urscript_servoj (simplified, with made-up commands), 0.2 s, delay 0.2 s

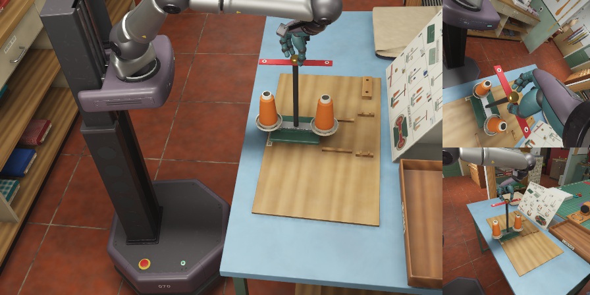R joints 42 47 43 64 1 99 -122, 529 -95 299, 0 1 -100, -48 88 0, 35, tips 15 21 125, 24 72 125, 6 72 125, -10 40 66, -21 39 60. Torso joints 774. Base. Camera 465 -1248 1186, -10 68 -73, 99 3 -11
servoj([0.7315, 0.8148, 0.7553, 1.1204, 0.0191, 1.7364, -2.1320])
rq_move(161)
set_thumb([0.015, 0.021, 0.125])
set_index([0.024, 0.072, 0.125])
set_middle([0.006, 0.072, 0.125])
set_ring([-0.010, 0.040, 0.066])
set_little([-0.021, 0.039, 0.060])
set_torso([0.774])
set_base([0.000, 0.000, 0.0000])

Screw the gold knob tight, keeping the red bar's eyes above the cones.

servoj([0.7241, 0.8159, 0.7508, 1.1173, 0.0153, 1.7366, -2.1216])
rq_move(194)
set_thumb([0.015, 0.029, 0.125])
set_index([0.024, 0.065, 0.125])
set_middle([0.006, 0.065, 0.125])
set_little([-0.022, 0.040, 0.059])
